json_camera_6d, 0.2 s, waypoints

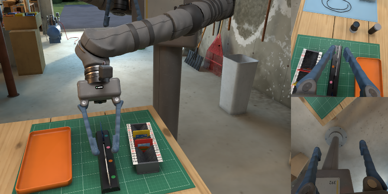R -85 -279 941, 0 91 41, -98 -8 19, 124. L -93 118 567, 14 97 -20, -98 10 -20, 26. Camera 436, 0 -91 -41
{"right": {"position": [-0.085, -0.279, 0.941], "rotation": [-0.207, 0.403, -0.891, -0.978, -0.082, 0.190], "gripper": 0.124}, "left": {"position": [-0.093, 0.118, 0.567], "rotation": [0.175, -0.220, -0.960, -0.975, 0.095, -0.200], "gripper": 0.026}}

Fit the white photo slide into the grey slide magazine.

{"right": {"position": [-0.085, -0.279, 0.941], "rotation": [-0.207, 0.403, -0.892, -0.978, -0.080, 0.190], "gripper": 0.124}, "left": {"position": [-0.094, 0.123, 0.568], "rotation": [0.175, -0.229, -0.958, -0.975, 0.094, -0.201], "gripper": 0.026}}
